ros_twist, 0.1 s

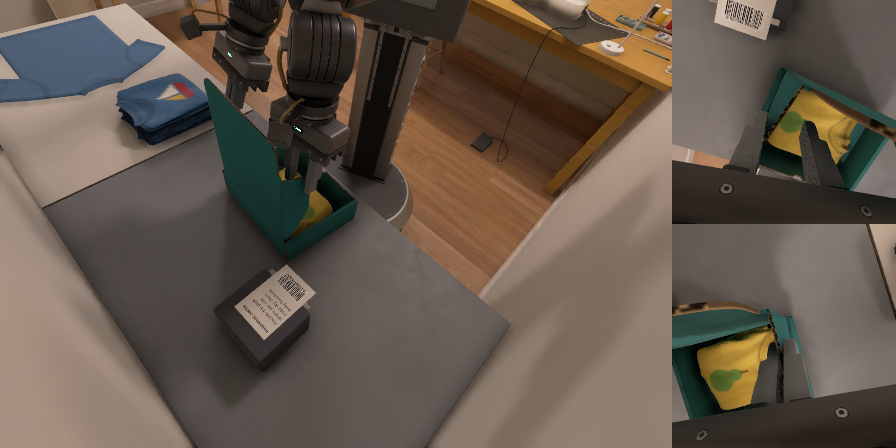R 599 -164 208, 29 -18 -94, -52 -85 1, 3. L 691 18 207, 13 -4 -99, -30 -95 0, 32. Base. Camera 1035 168 625, -56 -13 -82, -36 93 10

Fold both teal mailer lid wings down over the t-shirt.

right_twist: {linear: {x: 0.000, y: 0.000, z: 0.000}, angular: {x: 0.00, y: 0.00, z: 0.00}}
right_gripper: {position: 0.004}
left_twist: {linear: {x: 0.000, y: 0.000, z: 0.000}, angular: {x: 0.00, y: 0.00, z: 0.00}}
left_gripper: {position: 0.028}
cmd_vel: {linear: {x: 0.000, y: 0.000}, angular: {z: 0.00}}
